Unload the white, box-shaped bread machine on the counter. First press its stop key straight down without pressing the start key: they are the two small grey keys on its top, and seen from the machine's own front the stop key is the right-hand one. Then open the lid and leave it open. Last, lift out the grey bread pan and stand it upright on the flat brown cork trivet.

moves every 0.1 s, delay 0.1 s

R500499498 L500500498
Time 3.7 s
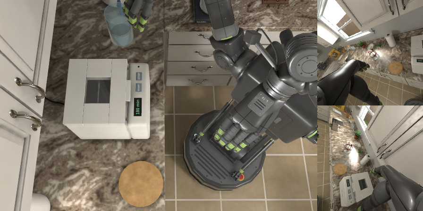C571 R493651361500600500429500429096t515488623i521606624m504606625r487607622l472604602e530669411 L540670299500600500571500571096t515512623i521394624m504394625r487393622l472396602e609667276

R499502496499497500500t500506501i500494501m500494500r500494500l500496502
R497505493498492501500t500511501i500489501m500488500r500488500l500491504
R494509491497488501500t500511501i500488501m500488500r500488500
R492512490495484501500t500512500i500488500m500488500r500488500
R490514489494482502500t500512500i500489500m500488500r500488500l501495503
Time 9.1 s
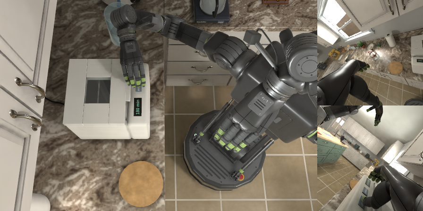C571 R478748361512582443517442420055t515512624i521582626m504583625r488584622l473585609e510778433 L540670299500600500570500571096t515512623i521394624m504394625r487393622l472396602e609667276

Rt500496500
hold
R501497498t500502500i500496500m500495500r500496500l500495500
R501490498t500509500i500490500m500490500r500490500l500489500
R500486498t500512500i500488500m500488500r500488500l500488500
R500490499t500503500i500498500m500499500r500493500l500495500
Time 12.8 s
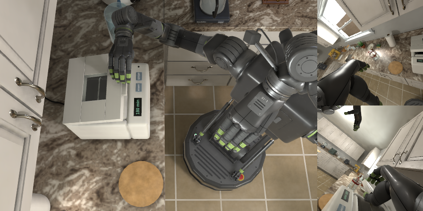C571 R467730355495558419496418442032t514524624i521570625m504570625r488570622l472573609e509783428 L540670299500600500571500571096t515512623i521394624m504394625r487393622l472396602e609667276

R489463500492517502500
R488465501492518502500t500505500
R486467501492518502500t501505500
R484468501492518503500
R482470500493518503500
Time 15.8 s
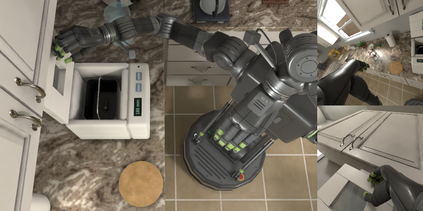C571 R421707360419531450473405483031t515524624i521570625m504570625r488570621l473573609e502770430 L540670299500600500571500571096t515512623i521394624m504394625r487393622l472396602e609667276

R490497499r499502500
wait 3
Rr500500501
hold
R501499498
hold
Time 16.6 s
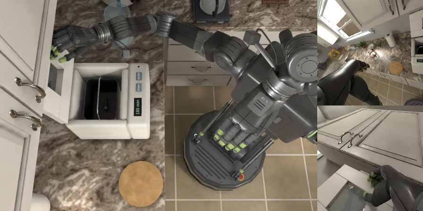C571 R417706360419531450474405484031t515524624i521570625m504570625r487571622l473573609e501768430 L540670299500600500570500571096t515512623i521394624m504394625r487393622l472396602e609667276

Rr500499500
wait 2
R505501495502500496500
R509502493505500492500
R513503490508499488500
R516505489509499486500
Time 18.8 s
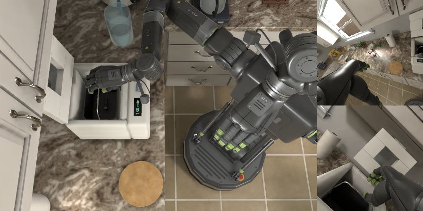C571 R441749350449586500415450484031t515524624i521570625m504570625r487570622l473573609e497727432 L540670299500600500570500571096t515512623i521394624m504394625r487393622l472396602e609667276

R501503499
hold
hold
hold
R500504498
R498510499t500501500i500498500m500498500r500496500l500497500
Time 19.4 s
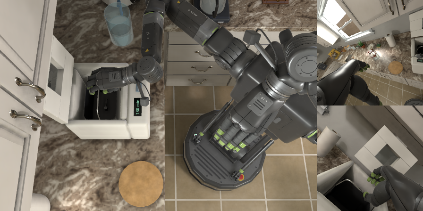C571 R441751350450587502414451485031t515524624i521570625m504570625r487570622l473573609e496725431 L540670299500600500571500571096t515512623i521394624m504394625r487393622l472396602e609667276

R497517499t500504500i500496500m500496500r500494500l500495500
R496520499i500496500m500496500r500494500l500495500
R496518499i500496500m500496500r500494499l500495500
R497514499t500503500i500496500m500496500r500494499l500495500
Ri500496500m500496500r500494500l500495500
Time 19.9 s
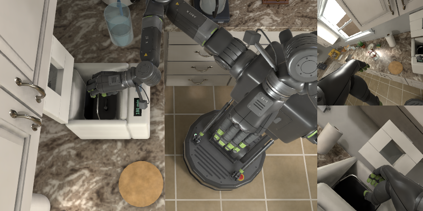C571 R440759350450587502414451485023t515527624i521566625m504566625r487563622l472567609e496728431 L540670299500600500570500571096t515512623i521394624m504394625r487393622l472396602e609667276

Rt500503500i500496500m500496500r500495500l500495500
Rt500503500i500495500m500496500r500495500l500495500
Rt500503500i500495500m500496500r500494500l500495500
Rt500504500i500495500m500496500l500495500
R500498499t500504500i500495500m500495500r501496500l500495500
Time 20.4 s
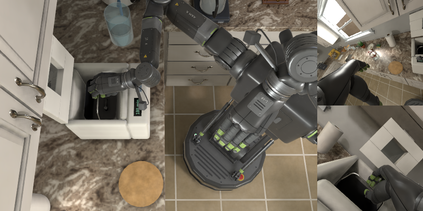C571 R439761350450587502414451485013t515531624i521559625m504560625r487555622l472559609e496728431 L540670299500600500571500571096t515512623i521394624m504394625r487393622l472396602e609667276

Rt500504500i500495500m500495500r501499500l500495500
R501498499t500504500i500497500m500495500
Rt500504500i500500499m500495500
Rt500504500
Rt500504500m500500499
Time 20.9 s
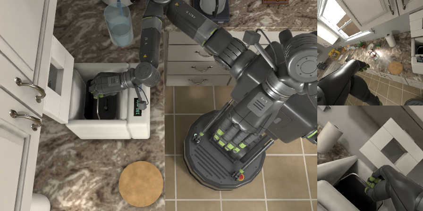C571 R439760350450587502414451485002t515537624i521555626m504553626r488553622l472553609e496728431 L540670299500600500571500571096t515512623i521394624m504394625r487393622l472396602e609667276

Rt500504500m500501499
Rt500507498i500496499m500496499r500498499l500498500
R500495499t502523489i499487495m501491496r500496498
R499489499t505536479i498479490m501486493r501494497
R499478498t506539476i498479490m501487493e500497499
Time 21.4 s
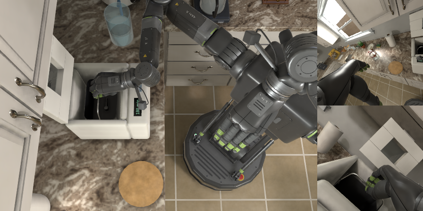C571 R439760350451587502414451485000t516542624i521554625m504551625r488551621l472551609e496728431 L540670299500600500571500571096t515512623i521394624m504394625r487393622l472396602e609667276

R501467498t504534479i498480490r501496498l500499500
R502458499t505531480
R502449499r500499500l501498499
R502446499i498478489l501498499
R502445499
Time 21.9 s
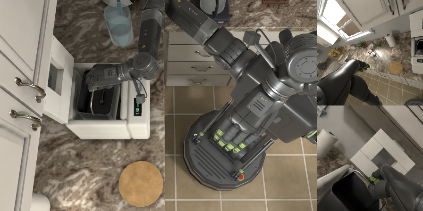C571 R439741350450587502414451485000t515549621i521554625m504545622r489548620l472550609e496722430 L540670299500600500570500571096t515512623i521394624m504394625r487393622l472396602e609667276

R502446499r500498499l500499500
R503445499t506531480i498477488
R503446499
R503446498r500499500e507474491
R503453488500497501500
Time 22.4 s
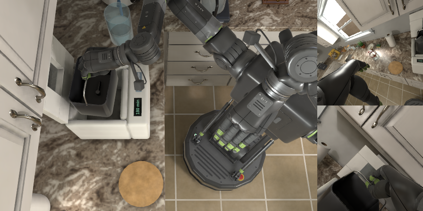C571 R439714350450587502414451485000t515549621i522554625m504545622r488547619l472549609e500707427 L540670299500600500571500571096t515512623i521394624m504394625r487393622l472396602e609667276

R504465471500491501500
R505478456500486500500
R506489448500484500500r500498499
R506495445500483501500
R506497444500482501500
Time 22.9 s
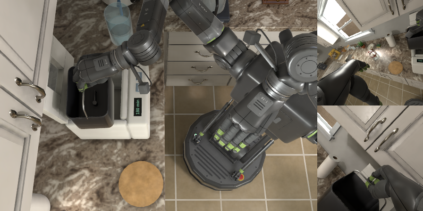C571 R442702328451587491420451465000t516549621i522554625m504545622r488546620l472549609e501693415 L540670299500600500570500571096t515512623i521394624m504394625r487393622l472396602e609667276

R506497445500482500500
R506497445499482500500
R508499446499482500500r500499500
R511502448499482501500
R518509455499481501500e489505482
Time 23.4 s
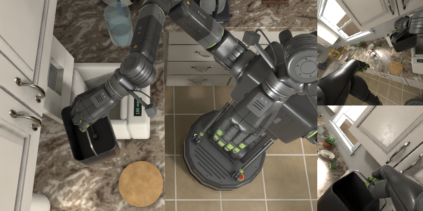C571 R445702299456587476435451442000t516549621i522554625m504545622r488546620l472549609e498688401 L540670299500600500570500571096t515512623i521394624m504394625r487393622l472396602e609667276

R526518464499481500500r501498499
R530528475500483500500l500499500
R532536482500487500500
R530540486499491500500
R528542486499494500500r500499500
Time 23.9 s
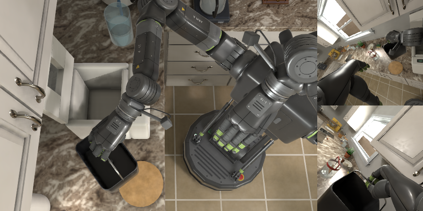C571 R459718285464587465452451427000t516549621i522554625m504545622r489545620l472549609e494693399 L540670299500600500571500571096t515512623i521394624m504394625r487393622l472396602e608667276

R525542486500496500500
R523543485500497500500e489513488
R521543485500498500500r500498499
R521544486500498499500
R521541487500498500500
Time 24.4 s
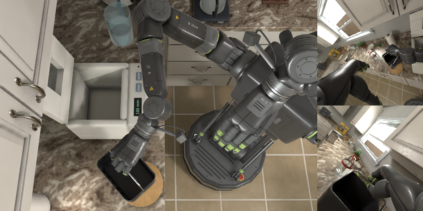C571 R470739279466587463456451425000t516549621i522554625m504545622r488545620l472549609e489697394 L540670299500600500571500571096t515512623i521394624m504394625r487393622l472396602e608667276

R520539488i497476488
R516535490500499500500
R512533493500499500500
R507528496
R504521499
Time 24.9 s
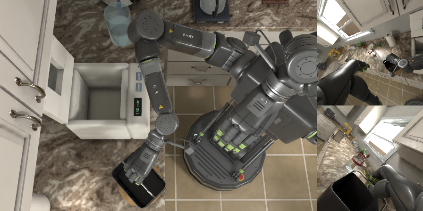C571 R477759273467587463457451424000t515549621i522554625m504545622r488545620l472549609e484705384 L540670299500600500570500571096t515512623i521394624m504394625r487393622l472396602e608667276

R502512500
hold
hold
hold
Ri498475487
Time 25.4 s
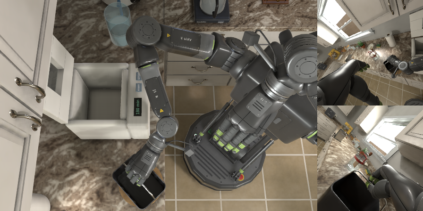C571 R478764273467587463457451424000t515549621i522554625m504545622r488545620l472549609e483708382 L540670299500600500571500571096t515512623i521394624m504394625r487393622l472396602e608667276

R502498501
R502498502
Ri498475487r500499500
R502497501
hold
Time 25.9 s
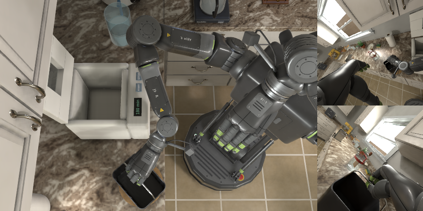C571 R478764274467587463457451424000t515549621i522554625m504545622r488545620l472549609e483708382 L540670299500600500570500571096t515512623i521394624m504394625r487393622l472396602e608667276

Rr501498499
hold
R502498500
R502501500
R502503500r500499499
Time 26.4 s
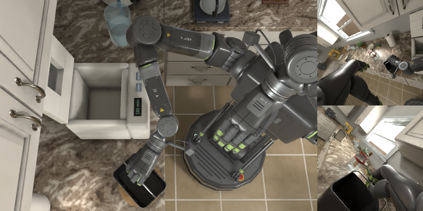C571 R478764274467587463457451424000t515549621i522554625m504545622r489545620l472549609e483708382 L540670299500600500571500571096t515512623i521394624m504394625r487393622l472396602e608667276

R502503500
R502502500
R502503500
R502503500
R502503500
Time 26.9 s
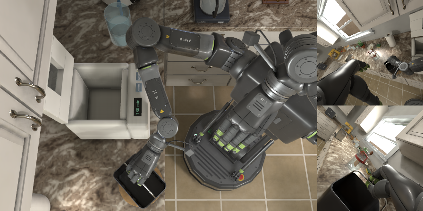C571 R478767274467587463457451424000t515550621i522554625m504545622r488545620l472549609e482710381 L540670299500600500571500571096t515512623i521394624m504394625r487393622l472396602e608667276

R501504500e500500498
R502497500r500499500e500500501
R502495500r500499500e500500502
Ri497476487l501498499e500500502
Rr500498499
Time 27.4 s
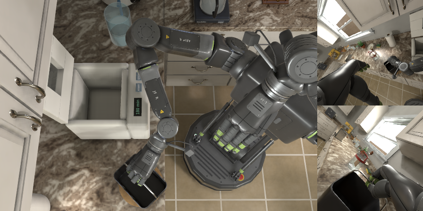C571 R478767274467587463457451424000t515551620i522554625m504545622r488544620l472549609e482710381 L540670299500600500570500571096t515512623i521394624m504394625r487393622l472396602e608667276

hold
Rl501500500
hold
R501498500
R501500500t504521488i498483492m501495498l500499500
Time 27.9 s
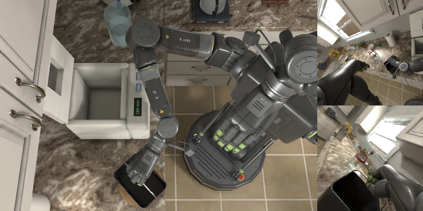C571 R478767274467587463457451424000t515551620i522554625m504545622r488542619l472549609e482710381 L540670299500600500570500571096t515512623i521394624m504394625r487393622l472396602e608667276

Rt501506497i499495498m500499499
R502499500t500499500i499501500m500501500r500501500l500501500
Rt499498500i497503500m500503500r500502500l499502500
Rt499498500i499502500m500503501r500503500l501501499
Rt499497501i499502500m499504501r500503500l500503500
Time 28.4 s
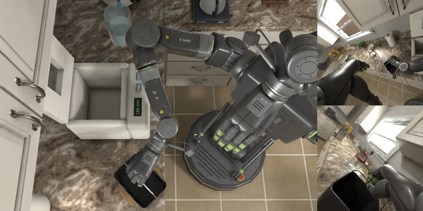C571 R478768274467587463457451424000t516550620i523557625m504545621r488543619l471550609e482710381 L540670299500600500570500571096t515512623i521394624m504394625r487393622l472396602e608667276

Rt499489502i499505500m499513502r499511501l500509500
Rt499487504i499503500m499513503r499511501l500510500
Rt499486504r500510502l500508500
Rt500491502i499500500m501506502r500509502l500506500
R501498500t500493501i499502500m501505501r500508502l500506500
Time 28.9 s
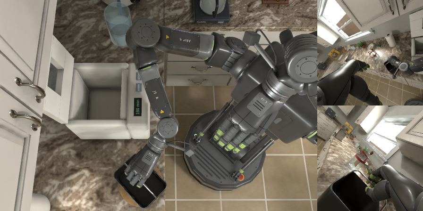C571 R478767274467587463457451424009t515536624i522561625m503558625r488557621l472561609e482710381 L540670299500600500570500571096t515512623i521394624m504394625r487393622l472396602e608667276

R503494502t500490501i499507500m501510501r500511501l500509500
R505488504t500486500i499513500m500514500r500511500l500512501
R508480508t500484500i500515500m500515500r500511500l500513500
R511475510t500489500i500510500r500511500l500511500
R512471512
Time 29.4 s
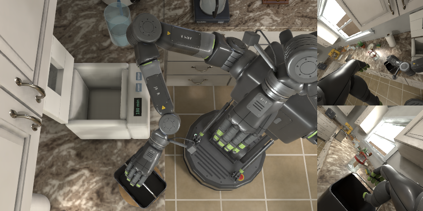C571 R480762276467587462457451424040t515519624i521575625m504575625r488572622l472576609e483708384 L540670299500600500571500571096t515512623i521394624m504394625r487393622l472396602e608667276

R513470514
R513469515
R513471514
R510478510
R507486506
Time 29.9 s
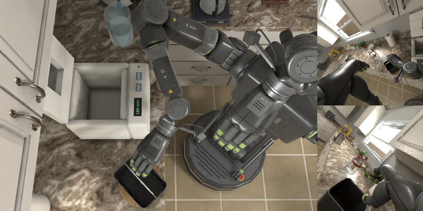C571 R486747283467586462457451424047t515516624i521577625m504578625r488578622l472580609e488700393 L540670299500600500571500571096t515512623i521394624m504394625r487393622l472396602e608667276

R503493502
hold
hold
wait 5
R500500498
hold
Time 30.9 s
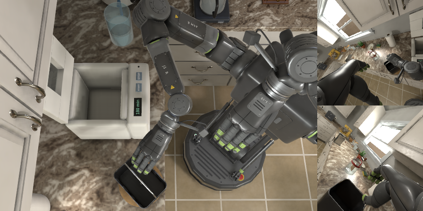C571 R487745285467587463457451424047t515516624i521577625m504578625r488578622l472580609e489699395 L540670299500600500570500571096t515512623i521394624m504394625r487393622l472396602e608667276

R501499499
hold
hold
hold
hold
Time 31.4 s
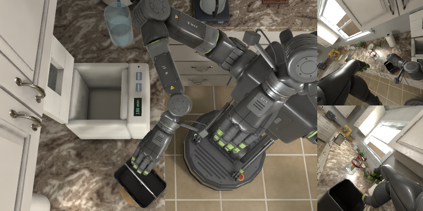C571 R487745284467587463457451424047t515516624i521577625m504578625r488578622l472580609e489698395 L540670299500600500570500571096t515512623i521394624m504394625r487393622l472396602e608667276

hold
hold
hold
hold
hold
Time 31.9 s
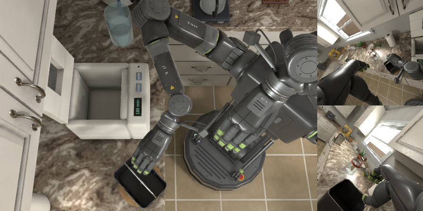C571 R487745284467587463457451424047t515516624i521577625m504578625r488578622l472580609e489698395 L540670299500600500570500571096t515512623i521394624m504394625r487393622l472396602e608667276

done
